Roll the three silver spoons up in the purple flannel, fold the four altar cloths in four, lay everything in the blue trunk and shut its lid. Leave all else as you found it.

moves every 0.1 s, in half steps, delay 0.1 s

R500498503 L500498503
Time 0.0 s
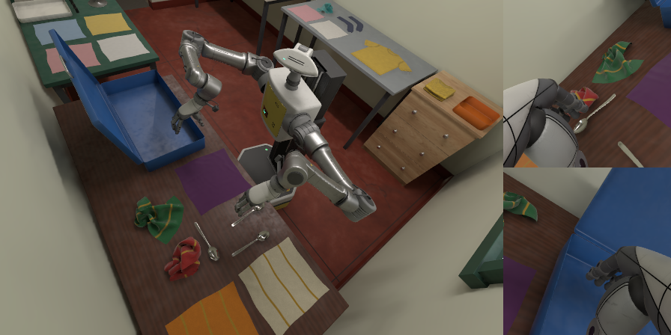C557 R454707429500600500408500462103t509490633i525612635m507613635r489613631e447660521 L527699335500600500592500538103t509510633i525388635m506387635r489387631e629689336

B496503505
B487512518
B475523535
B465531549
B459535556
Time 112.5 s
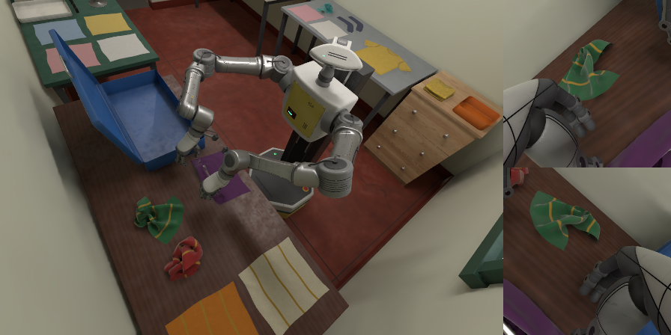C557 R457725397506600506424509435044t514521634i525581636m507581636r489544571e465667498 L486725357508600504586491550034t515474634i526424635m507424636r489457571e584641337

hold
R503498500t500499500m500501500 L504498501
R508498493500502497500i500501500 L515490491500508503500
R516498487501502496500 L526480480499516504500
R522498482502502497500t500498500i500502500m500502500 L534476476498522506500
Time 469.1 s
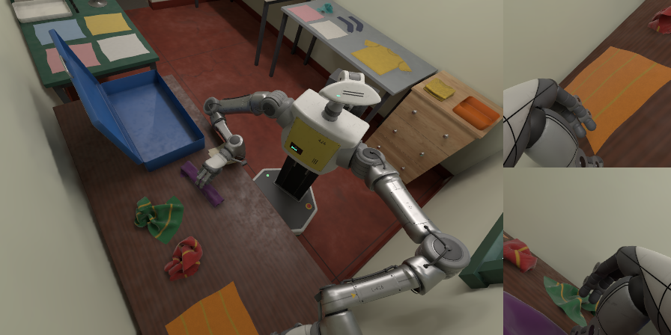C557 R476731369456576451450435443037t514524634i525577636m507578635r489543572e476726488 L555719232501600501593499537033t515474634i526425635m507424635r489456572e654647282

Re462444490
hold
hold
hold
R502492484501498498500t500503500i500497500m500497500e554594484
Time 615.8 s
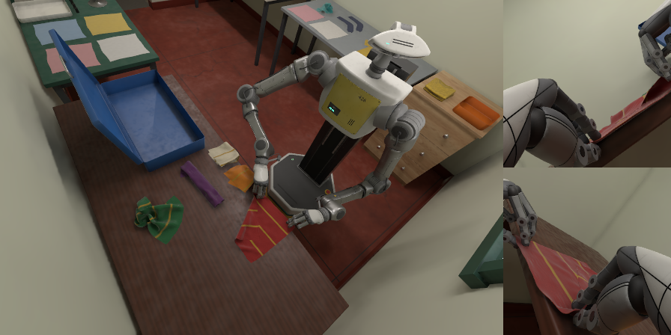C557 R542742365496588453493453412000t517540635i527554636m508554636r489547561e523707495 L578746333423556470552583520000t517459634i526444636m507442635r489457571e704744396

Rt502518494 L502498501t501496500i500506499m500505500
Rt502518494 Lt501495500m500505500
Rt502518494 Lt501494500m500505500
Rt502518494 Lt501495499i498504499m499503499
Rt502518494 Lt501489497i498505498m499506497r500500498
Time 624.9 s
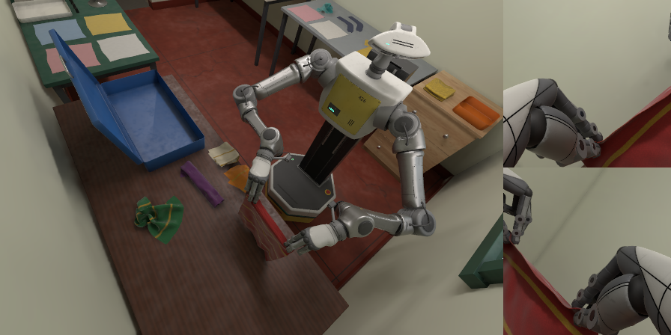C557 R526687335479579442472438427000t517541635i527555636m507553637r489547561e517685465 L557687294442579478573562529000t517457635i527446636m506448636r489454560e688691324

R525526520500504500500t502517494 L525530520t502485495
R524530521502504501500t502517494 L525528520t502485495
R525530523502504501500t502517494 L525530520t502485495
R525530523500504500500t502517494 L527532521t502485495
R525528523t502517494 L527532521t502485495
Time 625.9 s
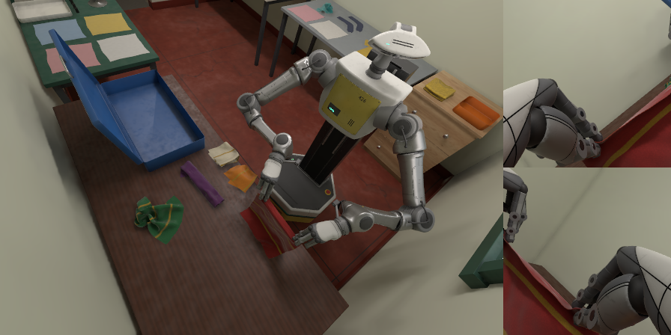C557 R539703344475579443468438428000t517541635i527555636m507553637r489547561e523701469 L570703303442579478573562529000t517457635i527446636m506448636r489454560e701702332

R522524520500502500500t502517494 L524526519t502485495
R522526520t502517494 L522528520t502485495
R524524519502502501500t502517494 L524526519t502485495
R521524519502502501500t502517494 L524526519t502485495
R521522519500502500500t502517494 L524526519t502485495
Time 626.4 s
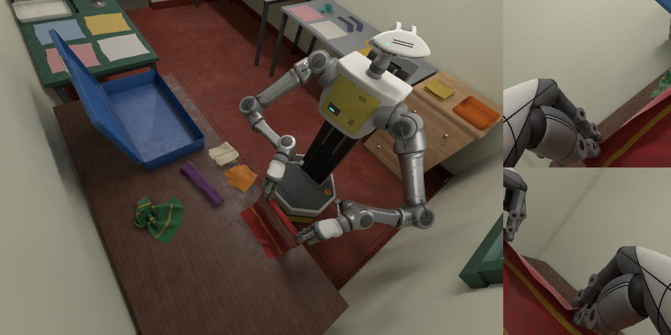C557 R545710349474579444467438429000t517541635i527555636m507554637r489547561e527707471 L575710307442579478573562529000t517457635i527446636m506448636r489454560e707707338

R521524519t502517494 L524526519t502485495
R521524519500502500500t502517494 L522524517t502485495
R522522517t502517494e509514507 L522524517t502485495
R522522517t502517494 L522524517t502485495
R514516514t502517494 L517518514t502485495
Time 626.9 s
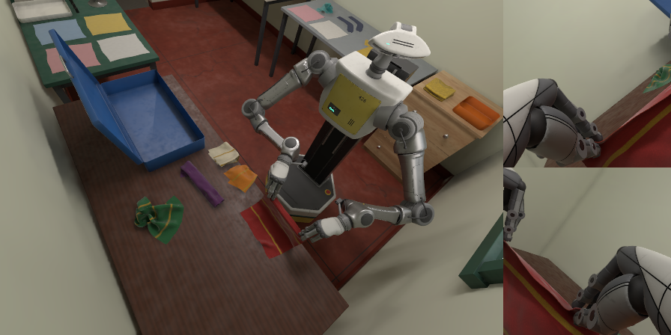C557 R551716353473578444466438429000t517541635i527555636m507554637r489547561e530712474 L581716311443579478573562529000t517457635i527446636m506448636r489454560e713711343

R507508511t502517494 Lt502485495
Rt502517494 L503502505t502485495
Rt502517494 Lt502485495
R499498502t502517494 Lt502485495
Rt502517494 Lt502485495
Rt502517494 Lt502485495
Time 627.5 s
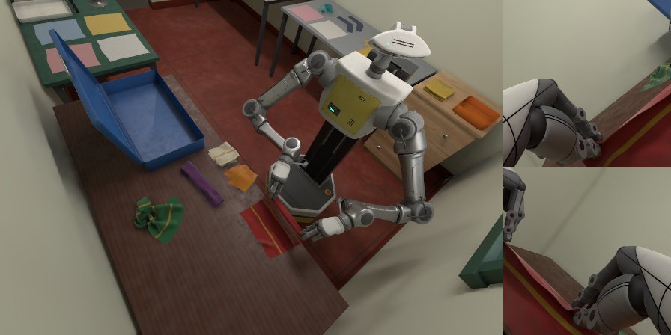C557 R552717353473579444466438429000t517541635i527555636m507554637r489547561e531713475 L582718312443579478573562529000t517457635i527446636m506448636r489454560e714712345

Rt502517494 Lt502485495
Rt502517494 Lt502485495
R494500501504502498500t502517494 L494498501501500496500t502485495
R485500496513504493500t502517494 L484500495504500485500t502485495
R477502490520506490500t502517494 L475500490506500479500t502485495
R477504487520506490500t502517494 L473502489509500479500t502485495
R479504488520504490500t502516494 L475504490509498479500t502485495
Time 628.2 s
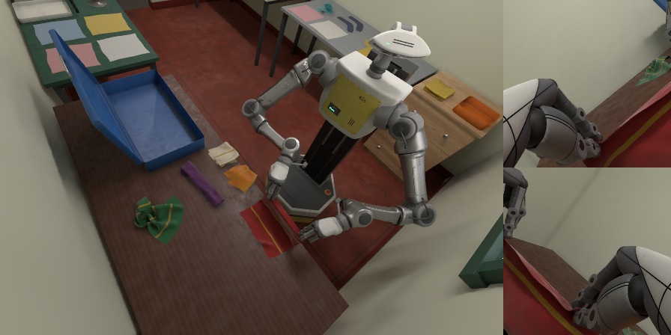C557 R548719352476585453461447424000t517542635i527555636m507554637r489547561e530709470 L578718311451585480579553530000t517457635i527446636m506448636r489454560e708705336

R479502491520504490500t502516494 L476504491507498478500t502485495
R478504493519506489500t502516494e487468472 L476504491507498478500t502485495
R479508491519506489500t502516494 L476506491508500481500t502485495
R479510491519504489500t502516495 L475510490508500481500t502485495
R479512491519504489500t502516495 L476510491506498479500t502485495
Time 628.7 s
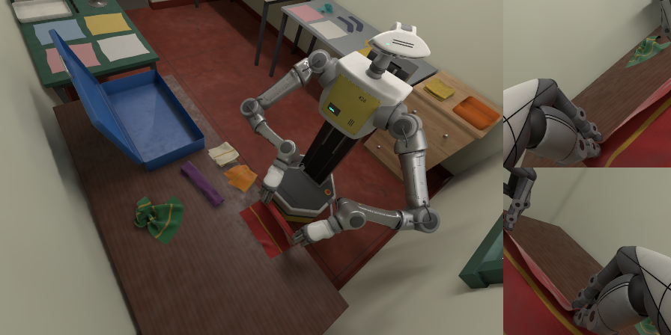C557 R543721349483594470453465419000t517541635i527555636m507554637r489547561e527702463 L573721308467593487587535535000t517457635i527446636m506448636r489454560e697696328

R478512493519504489500t502516495 L476512491506498479500t502485495
R478514493517504491500t502516495 L476512491508498481500t502485495
R478514493517504491500t502516495 L477514490508498481500t502485495
R479514494517504491500t502516495 L479516491508498481500t502485495
R481516495517506488500t502516494 L479516494508498481500t502485495
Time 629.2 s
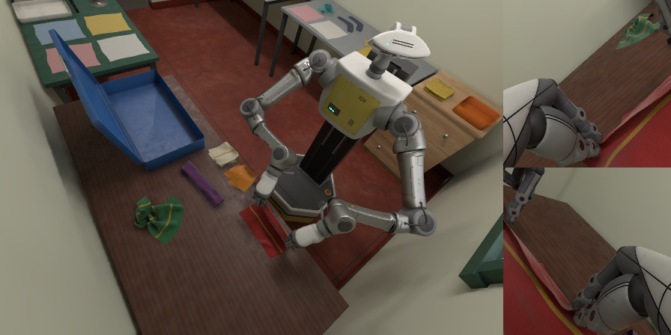C557 R538726347491599486448483416000t517542635i527555636m507554637r489547561e527698457 L567726306484599493591517538000t517457635i527446636m506448636r489454560e685691323

R481516495517506488500t502516494 L479516494508498481500t502485495
R480518497517504488500t502516494 L479516494508500481500t502485495
R480518497517504491500t502516495 L481518492508500481500t502485495
R481520495517504491500t502516495 L481520492508498481500t502485495
R484522495517504488500t502516495 L482520494506498479500t502485495
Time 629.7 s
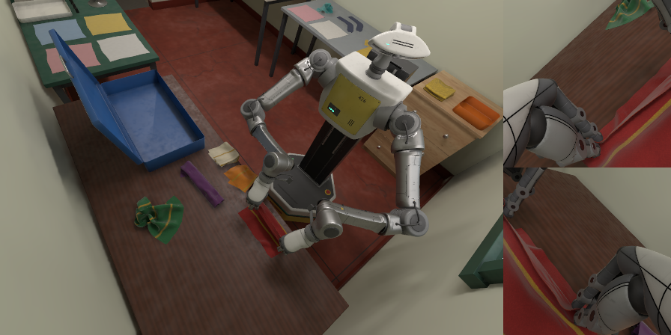C557 R534731345501600502444502417000t517542635i527555636m507554637r489547561e528694451 L562731304502600501592498539000t517457635i527446636m506448636r489454560e672687322

R482522496517504488500t502516495 L485520493506498479500t502485495
R484522498517504488500t502516495 L485522493508500481500t502485495
R487522497517502488500t502516495 L487524494508500481500t502485495
R487524497519502489500t502516494 L488524496506500479500t502485495
R487526497519502489500t502515494 L488524496506498479500t502485495
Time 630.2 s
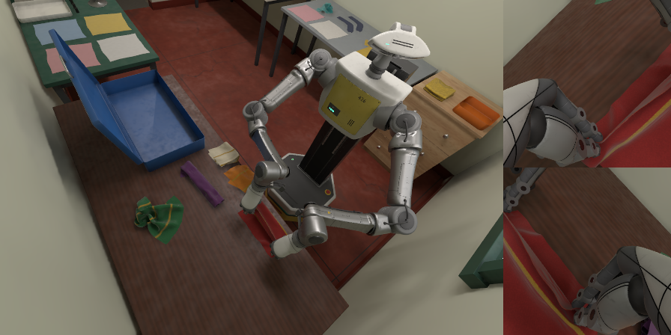C557 R531737344513598517443522421000t517543635i527555636m507555637r489547561e531690444 L559737303519598509590479539000t517457635i527446636m506447636r489454560e658684323

R488526499517502488500t502515494 L489526494508498481500t502485495
R492522501513502490500t502516495 L492520497505500484500t502485495
Rt502516495 L498508499t502485495
Rt502516495 Lt502485495
Rt502515495 L504498501t502485495
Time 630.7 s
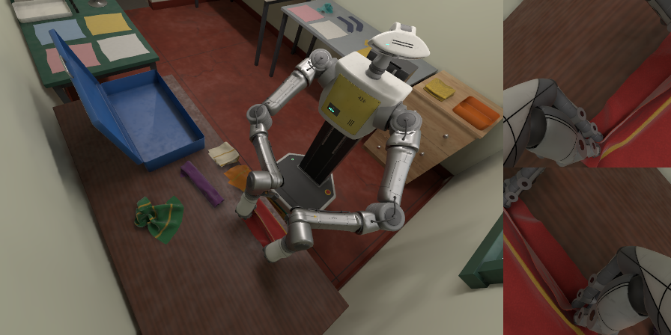C557 R529742343521594528445535424000t517543635i527555636m507554637r489547561e534688439 L557742302532594514586465538000t517456635i527446636m506447637r489454560e650683324

Rt502515495 Lt502485495
Rt502515495 Lt502485495
Rt501514495i497491496m499492495 Lt501487495i497508497m500506496r500500501
R498500503t501508497i498496498m500497496r500498504 L500498500t501493497i498503498m500500497r500502505
R499500502t500503499i498500499m500501498r500497507 L500498503500500500500t500497498i498500499m500498498r500503507
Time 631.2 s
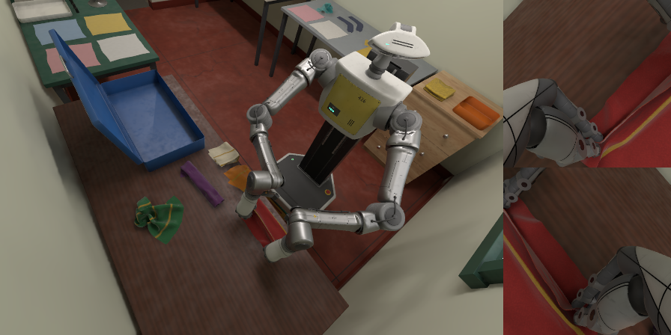C557 R529742343521594528444535424000t517543635i528556636m507555637r489546561e534688439 L557742302531594514586466538000t517456635i527445636m507447636r489454561e650683324

Rt499497500i499505500m500506499r500499506 L500498503t500503499i499493500m500494499r500501506
R499498502t500499500i498502499m499503499r500499506 L499498502t500502500i498498499m500497500r500501506
R499498502t499495500i499504499m499506499r500499505 L498498503t499505500i498496499m500494500r500501505
R500498500t500498500i499501500m500502500 L496498505m500496500
R500498500t499495500i500504500m500504500 L498498503t499505500i500495500m500494500r500500501
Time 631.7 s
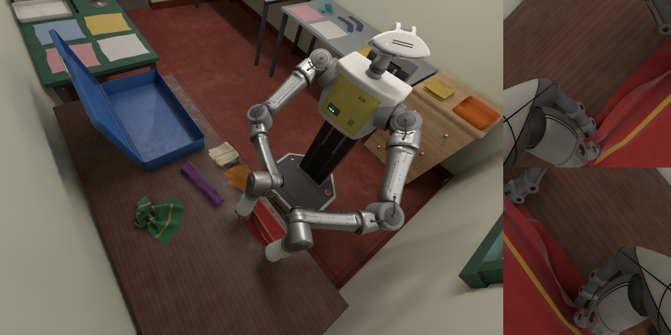C557 R529742343521594528444535425005t517540634i525561635m506561635r489543571e535688438 L556742302532594514586466538003t517459634i525440635m507440635r489457571e649683325

R500498500499500502500t500498500 Lm500497500
R499498502t499495500i500505500m500505500 L499498502499500502500t499505500i501495500m500495500
R497498500498500503500t500498500i500502500m500502500 L497498500498500503500m500497500
Rt499496500i500505500m500504500e500492497 L497496500498500503500t499505500i500496500m500495500
R497498500496500502500t500498500i500502500m500502500 L497496500499500504500t500503500m500497500
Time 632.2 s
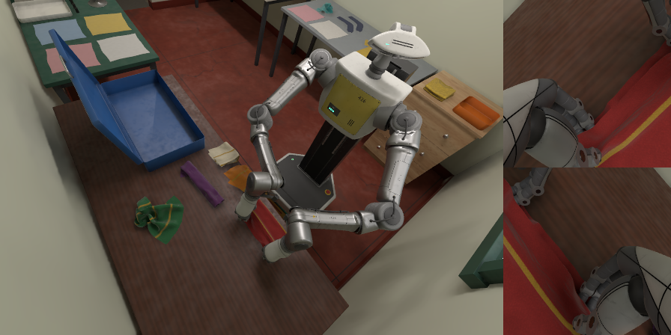C557 R528742342519594527444533424014t516535634i525566635m507566635r489543572e535687438 L556742301530594513586467538016t516466634i526433635m507433635r489457571e649684325

R496496502495500503500t499495500i500505500m500505500 L497496500499500504500t499504500i500496500m500496500
R496498502495500503500t500498500i500502500m500502500 L498498499498500503500
R496498499495500503500t499495500i500505500m500504500 L497498500496500505500t499504500i500495500m500496500
R496498499495500503500t500498500i500502500m500501500 L496498499498500506500
R496498499496502505500t499496500i500504500m500504500 L494498498498498506500t499503500m500497500
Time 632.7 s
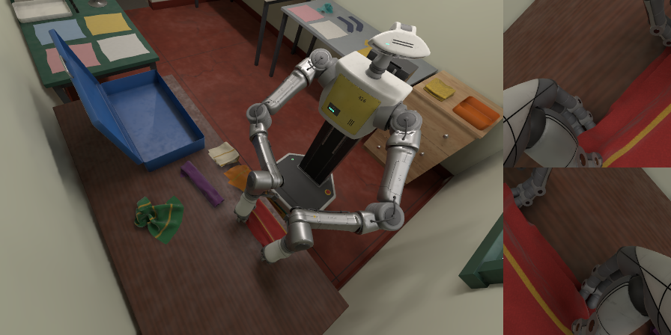C557 R527742341517596523443528423025t515530634i525572635m507571635r489543572e534688439 L554742301527596511587471539027t515471634i526427635m507428635r489457571e650684325

R494498498496502505500 L494498495498498506500
R491496495493502505500 L492498497497498508500
R487496494491502505500 L489496494495498509500
R485498493492504507500 L488496493495498509500
R483498492492504507500 L486498492495498509500
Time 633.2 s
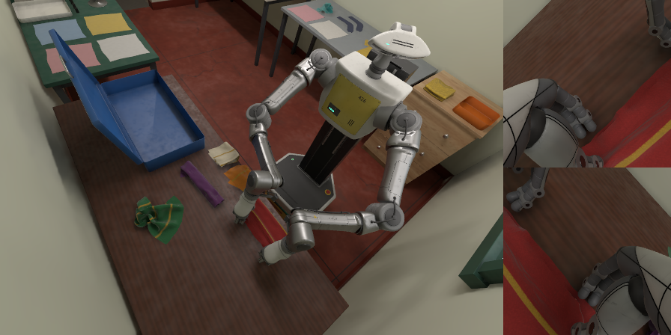C557 R524742339513598518440522423031t515527634i525575635m507575635r489543572e533689440 L552742299520597509588478541031t515473634i525426635m507425635r489457571e651686325

R483498489489504507500 L486498492494498511500e496502502
R482500491489504507500 L486498492493498512500
R483498492489502507500 L486496492494498511500
R483496492491502508500 L485498490494498511500
R482496491490502510500 L485496490494498511500
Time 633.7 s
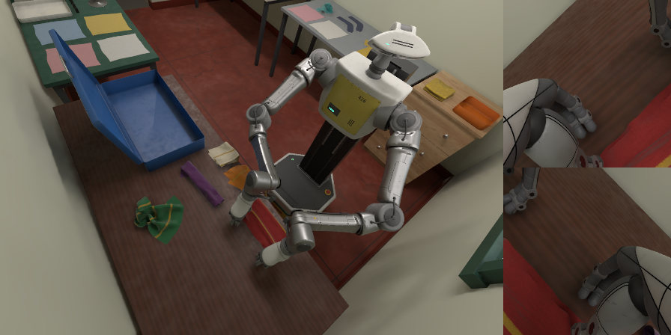C557 R519742336507599509437512423031t515527634i525575635m507575635r489543572e534690441 L548742295511599505589488543031t515473634i525426635m507425635r489457571e651687326

R483492489490500510500 L485490490493500512500
R485484490488500509500 L485482490494500513500
R488476496488500509500t500498500i500502500m500502500 L488476493494500513500t500502500i500498500m500498500
R492472504489498507500 L497472498494502513500
R494466511489496507500t500498500m500502500 L503466500493504512500t499503500i500497500m500497500
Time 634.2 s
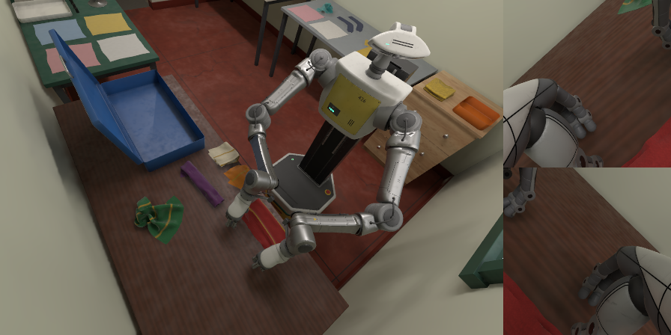C557 R515739333499600500436499423033t515526634i525576635m507576635r489543572e532690443 L543739292500600500590500544033t515474634i525425635m507424635r489457571e653688325

R495460516489492507500t500498500i500502500m500502500 L508460499494506511500
R493454525489488507500t500497500i500502500m500502500e467492538 L512454497496510512500t499503500i500496500m500497500
R490450533489484507500t499497500i500503500m500503500 L516448492496514512500
R489444540489482507500m500502500 L519442492496516512500t499503500i500497500m500497500
R490438545489480507500t499497500i500503500m500503500 L522436492496518512500t500503500i500498500
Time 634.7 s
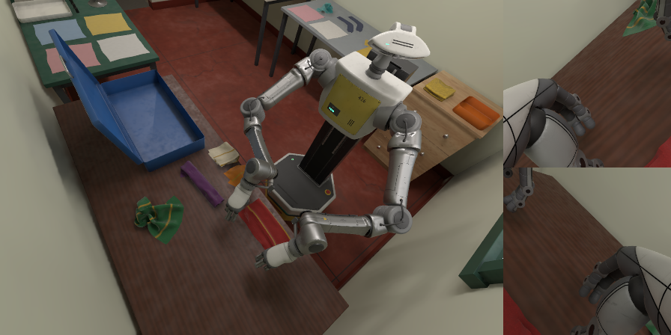C557 R513728337493599490445488418040t514523634i525579635m507579635r489543572e523689454 L546728290489599496593512536041t514478634i525420635m507420635r489457571e662685322

R493448538493484505500 L519448495495516509500m500498500
R497470520496492502500 L510470497
hold
hold
R499500502
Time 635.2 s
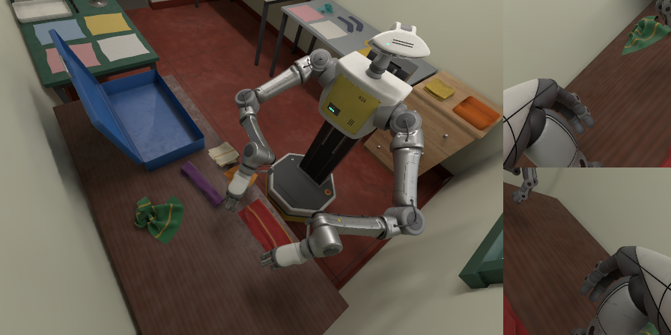C557 R511719343491598485453482414045t514520634i525581635m507581635r489543572e519688461 L548720289484598495595517527045t514480634i526419635m507418635r489457571e666682320

hold
hold
R501496506 L502496507
hold
hold
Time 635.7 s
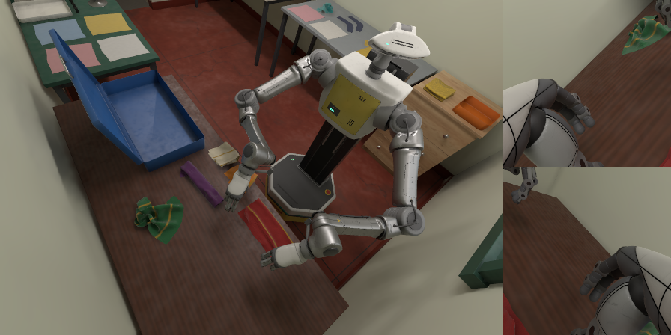C557 R511719343491598485453482414045t514520634i525581635m507582635r489543572e519687461 L548720289484599495595517527045t514480634i526419635m507418635r489457571e666682320

hold
R509498507501486498500 L521494519501514498500
R520498513504474498500 L544492535502526497500
R525498517504470498500 L553490542501532496500
R529498515504470498500e484478513 L555492543501534496500e544470489
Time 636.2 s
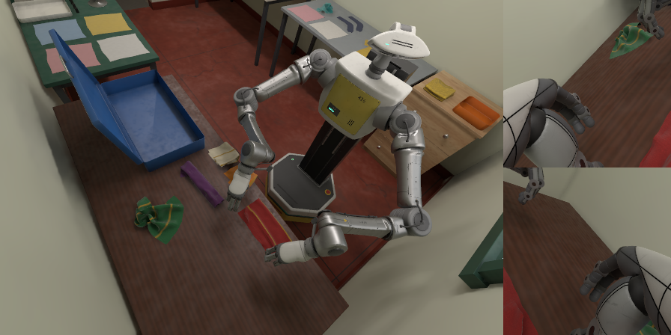C557 R515720345494599486465485407045t514520634i525581635m507582635r489543572e517686464 L555719295485599497598515513045t514480634i526419635m507418635r489457571e674679318

R526500513504468498500 L551492542501534496500
R528498509502468497500 L548494543502532497500
R530500511502470497500 L547496544502534497500
R531500512504470498500 L547496544501534496500
R533500510504470498500 L547496544499534494500
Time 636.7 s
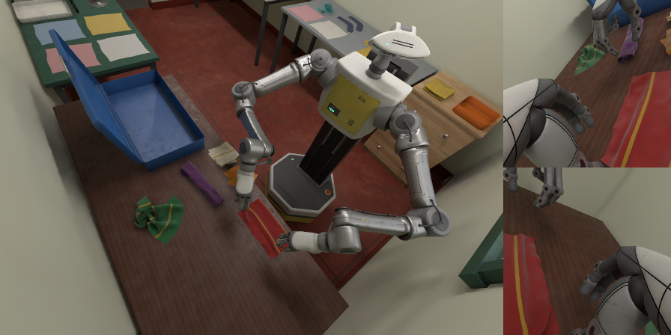C557 R522720347499599488492488401045t514520634i525581635m507582635r489543572e514681466 L568718305487599501598513484045t514480634i526419635m507418635r489457571e685673317

R533500510504470498500 L545498546501534496500
R535502510504470498500 L546500549501536496500
R538502510504470501500 L544502550499536494500
R542502508504468501500 L545504553499538494500
R543504506504468501500 L544506557499538494500
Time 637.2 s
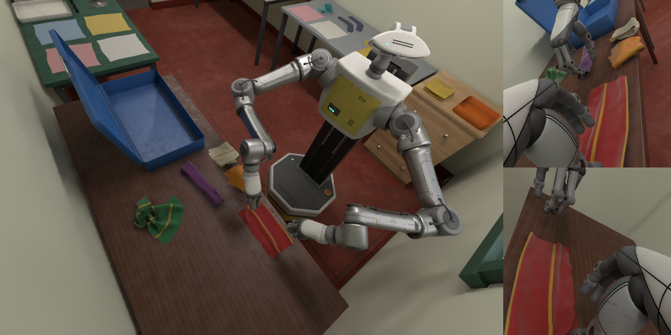C557 R532721349501600492520492402045t514520634i525581635m507582635r489543572e513676465 L580718317492600504588509454045t514480634i526419635m507418635r489457571e691670317

R545506505503470500500 L540510559499536494500
R546506503504472501500 L533510559498536496500
R546506500504472501500 L525512558498534496500
R547508496504474501500 L518512555498530496500
R547508492504478501500 L508512552498524496500
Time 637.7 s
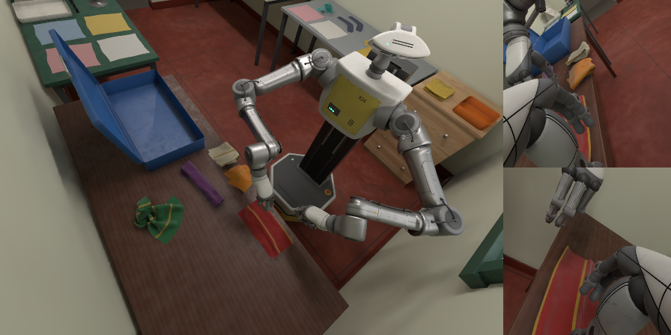C557 R544723349502600496545496411045t514520634i525581635m507582635r489543572e515674459 L588722332496600503571505429045t514480634i526419635m507418635r489457571e692671317

R547508486503482500500 L496512550498518496500
R551510477502484501500 L485514554498516496500e466510498
R555512469502486501500 L476516560498514499500
R558512459502488501500 L468516566498510499500
R556512458502490501500e539498441 L465516567498506499500
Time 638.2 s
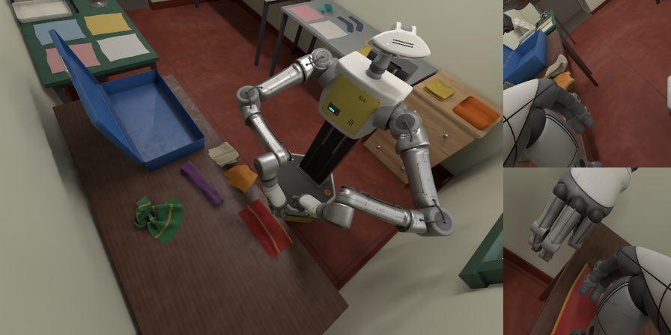C557 R558727342501600499557499418045t514520634i525581635m507582635r489543572e522675447 L583726346499600502560502420045t514480634i526419635m507418635r489457571e684675317

R537506473 L477508543498504499500
L491502518
hold
hold
R500498503
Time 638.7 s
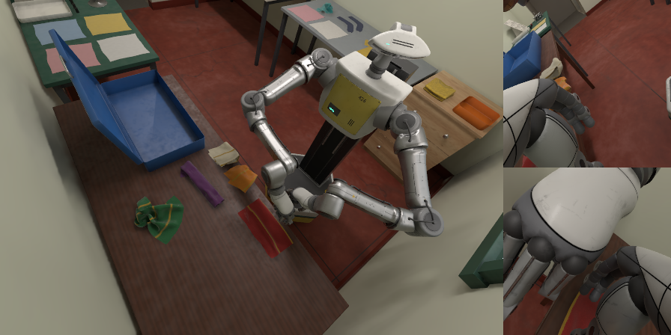C557 R562728338501600499559499419045t514520634i525581635m507582635r489543572e524674443 L580727351500600501559501419045t514480634i526419635m507418635r489457571e679677318

hold
L500500500
R502498501 L500500500
hold
hold
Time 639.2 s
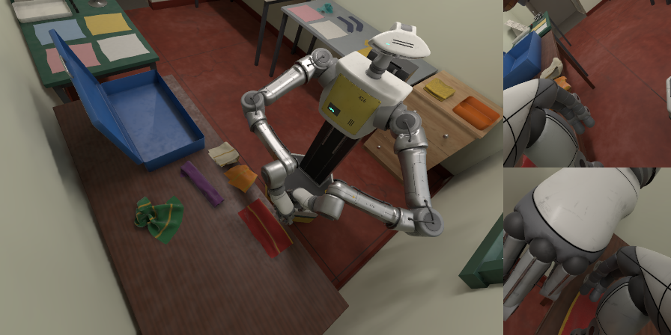C557 R562728338501600499559499419045t514520634i525581635m507582635r489543572e525674442 L580728351500600501559501419045t514480634i526419635m507418635r489457571e679677318

hold
B503500500
B512498500
B524496500
B534495501
B541494501
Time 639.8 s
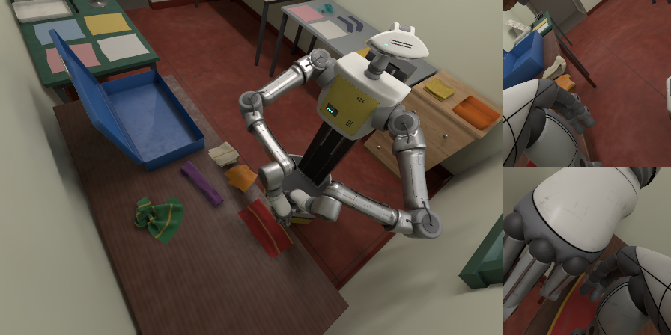C557 R555728333501600499559499419045t514520634i525581635m507582635r489543572e518674437 L573728346500600501559501419045t514480634i526419635m507418635r489457571e672677313

B544493501
B543493501
B536495501
B525496500
B513498500
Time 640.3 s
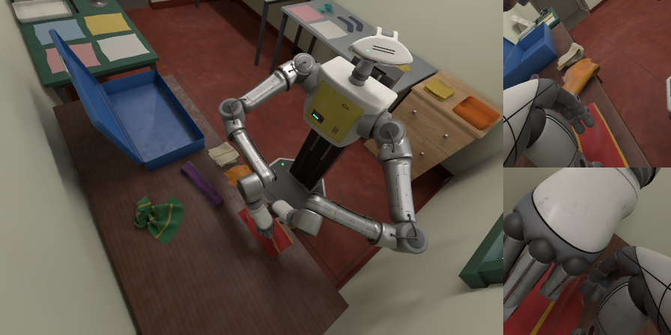C557 R538728321501600500559499419045t514520634i525581635m507582635r489543572e501674426 L556728334500600501559501419045t514480634i526419635m507418635r489457571e656677302

hold
hold
hold
hold
hold
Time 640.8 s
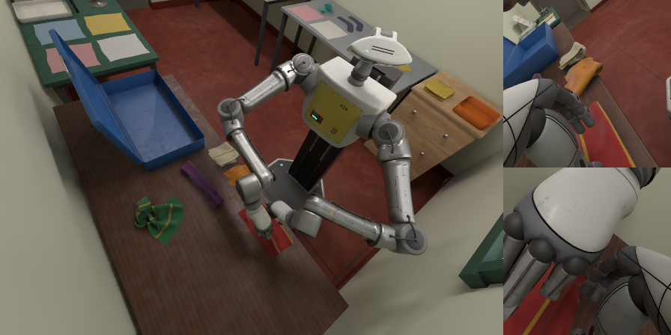C557 R539728321501600499559499419045t514520634i525581635m507582635r489543572e500674426 L556728334500600501559501419045t514480634i526419635m507418635r489457571e655677302

hold
hold
R506518505 L505518504
R509540507t500499500i500501500m500501500 L506540505
R509548507 L506548505
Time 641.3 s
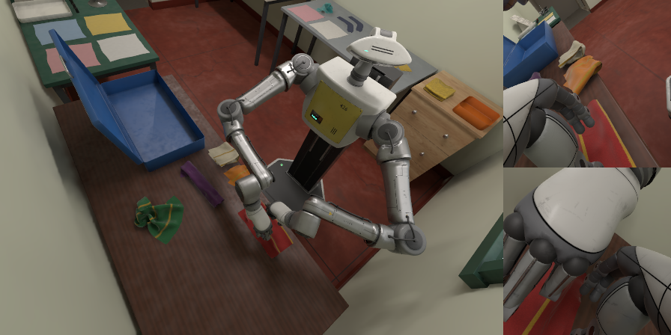C557 R539732322501600499559499419045t514520634i525582635m507582635r489543572e501677426 L557732334500600501559501420045t514480634i526419635m507418635r489457571e656679302

R508540506 L505542504
R506532505 L505534504
R503526505 L503526502
R502522504 L502522504
R500518503 L500518503
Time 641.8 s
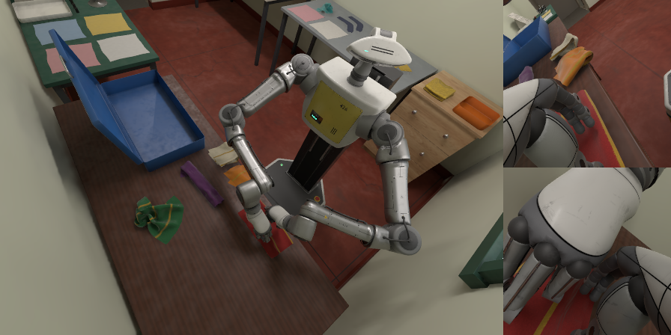C557 R540741322501600499559499419046t513519634i525582635m507582635r489543572e503682426 L558741335500600501559501420045t514480634i526419635m507418635r489457571e657684304

R499514502 L500514503
R500510503 L500510503
hold
R500500503
R500498503
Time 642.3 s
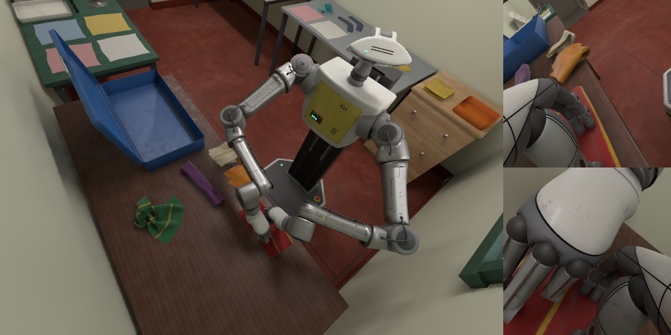C557 R540744322501600499559499419046t513519634i525582635m507582635r489543572e503684426 L558744335500600501559501419045t514480634i526419635m507418635r489457571e657685305

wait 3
R500500503 L499500502
R500502503 L499504502
R500504503 L500506503
R500506503 L500506503
R500506503 L500506503
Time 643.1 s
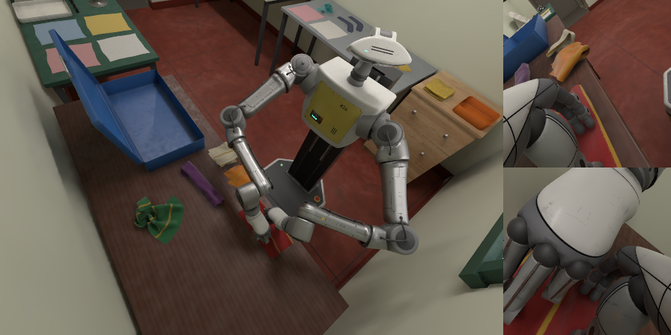C557 R540744322501600499559499419047t513519634i525582635m507582635r489543572e504684426 L557745335500600501559501420045t514480634i526419635m507418635r489457571e656686305

L500508503
hold
L502506501
Rt500500499 Li500499501
hold
L502504501m500500501
hold
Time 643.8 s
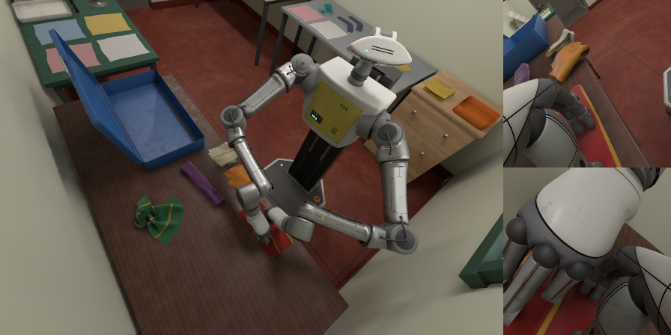C557 R540744322501600499559499420047t513518633i525582635m507582635r489543572e504684426 L557745335500600501559501419045t514480634i525419636m507418635r489457571e656686305

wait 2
Rt500503501i500497500m500497500 Lt501497500i500504500m500504500
Rt501504501i500495500m500496500 Lt501495500i500506500m500505500
Rm500496500 Lm500505500
Rt501505500i500495500m500496500 Lt501496500i500506500m500505500
Rt501505500i500495500m500496500 Lt501496500i500506500m500505500
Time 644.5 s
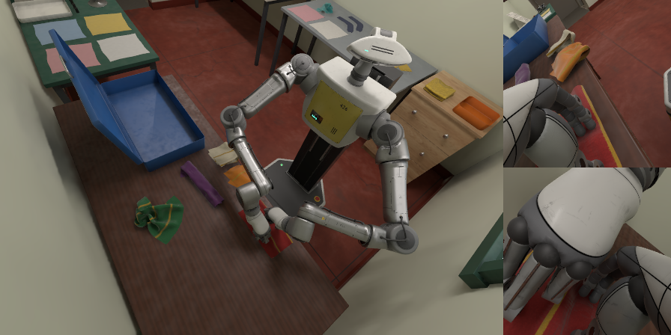C557 R540744322500600499559499419042t513520634i525577635m507578635r489543572e504684426 L557745335499600501559501420037t514477634i526424636m507423635r489457571e656686305

R500504503t501505500i500495500m500496500 Li500506500m500505500
Rt501506500i500495500m500496500 Lt501496500i500506500m500505500
Rt501506500i500495500m500496500 Lt501496500i500506500m500505500
Rt501506500i500495500m500496500 Lt501496500i500507500m500505500
Rt501506500i500495500m500496500 Lt501496500i500507500m500505500
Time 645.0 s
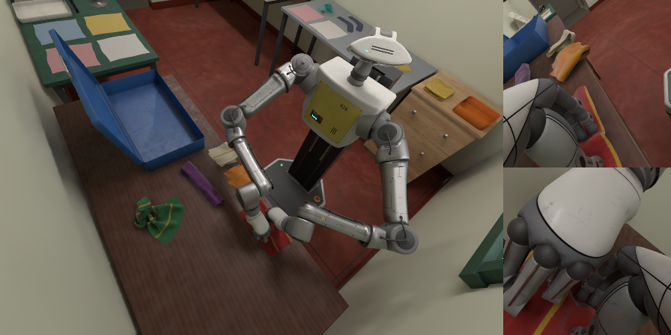C557 R540744322500600500559500419030t514524635i525570635m507572635r489543572e504684426 L557744335499600501559501420025t515473634i526432636m507431636r489457571e656686305

Rt501506500i500495500m500496500 L502504501t501496500i500507499m500505499
Rt501507500i500495500m500496500 Lt501496500i500507499m500506500
R500504503t501507500i500495500m500496501 Lt501495500i500506500m500505500
Rt501507500i500495500m500496501 L502504504t501495500i500505500m500505500
Rt501507500i500494500m500495500 Lt501495500i500505500m500505500
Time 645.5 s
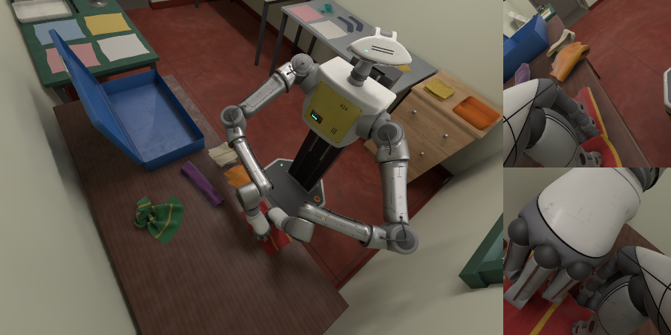C557 R540744322500600500559500420017t515531635i526562636m507566636r489543572e504684426 L557744334500600501559501420011t516467634i526442636m507439635r489457571e656686305

Rt501507500i500494500m500494500 Lt501495500i500506499m500505500
R500504503t501508499i500494499m500494499 L500506503t501495500m500505500
Rt501503499i500493499m500494500 Lt501494500m500505500
Rm500494499 Lt500498500i499501500m500503500
Rm500494500 Lt501490498i498504499m499504498r500500499
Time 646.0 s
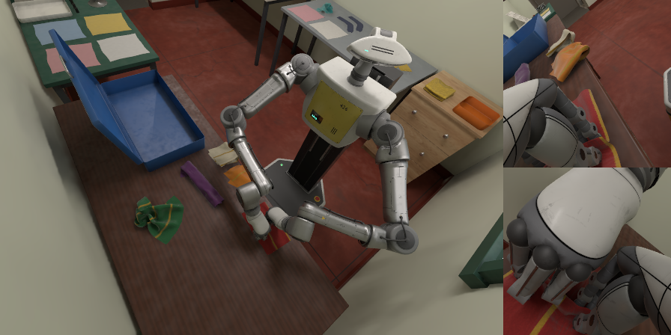C557 R541744322501600499559499420003t516536635i526554636m507558636r489543572e504684426 L557744335500600501559501420002t516464635i526447635m507445636r489457571e656686305

R498504503i499497499m500494500 L502506501t502482495i497508497m499508496r500500497
Rt501505499m500498499 Lt503477492i497510496m499510495
Rt501513496i498495498m500496497r500501498 Lt502478492r500500497
Rt502520494i497492497m499494496r500500497 Lt502478492r500500497
R498504503t502521493i497491496m499492495r500500497 Lt502478493i496510496r500500497
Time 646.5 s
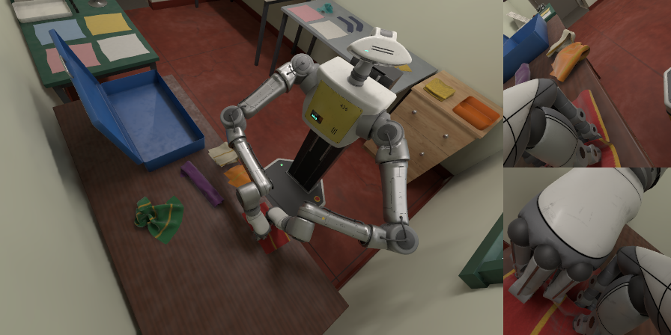C557 R541744322501600499559499420000t516537634i526552635m507553635r489544570e504684426 L557744335499600501559501419000t516463635i526448635m507445636r489457567e656686305

Rt502520493r500500497 L503504502t502478493r500499497
R498506503t502520493r500500497 Lt502478493r500499497
Rt502519493r500500497 L503506502t502478492m498511494r500499497
Rt502519493r500500497 Lt502478492r500499497
Rt502519493m499492496r500501497 Lt502478492
